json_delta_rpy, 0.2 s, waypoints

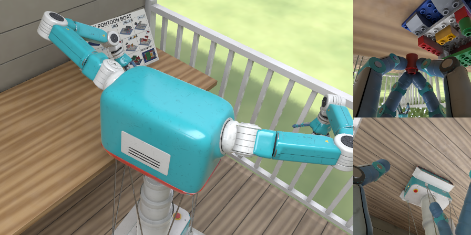R 441 -493 130, 0 1 -100, -95 31 0, 75, tips 0 -44 123, 96 0 108, 0 44 123, -96 0 109. L 354 378 124, 11 -54 -83, 58 71 -39, 8, tips 0 16 122, 17 0 122, 0 -6 118, -7 0 118. Base. Camera -755 -382 1134, 67 30 -68, 49 -87 10

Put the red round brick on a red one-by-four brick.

{"right": {"position": {"x": 0.0, "y": -1.0, "z": -0.4}, "rotation": {"roll": -0.3, "pitch": 0.1, "yaw": 0.2}, "thumb": {"thumb_x": 0.0, "thumb_y": -0.2, "thumb_z": 0.0}, "index": {"index_x": 0.0, "index_y": 0.0, "index_z": 0.2}, "middle": {"middle_x": 0.0, "middle_y": 0.3, "middle_z": 0.3}, "ring": {"ring_x": 0.8, "ring_y": 0.0, "ring_z": 0.3}}, "left": {"position": {"x": 29.9, "y": -40.5, "z": -28.0}, "rotation": {"roll": -0.9, "pitch": -0.4, "yaw": -0.5}, "grip": 0.00, "thumb": {"thumb_x": 0.0, "thumb_y": -11.9, "thumb_z": -6.2}, "index": {"index_x": -18.0, "index_y": 2.0, "index_z": -10.0}, "middle": {"middle_x": 0.0, "middle_y": 6.6, "middle_z": -3.7}, "ring": {"ring_x": 7.0, "ring_y": 0.0, "ring_z": -4.5}}, "base": {"forward": 0.3, "left": 0.0, "turn_left": 0.0}}
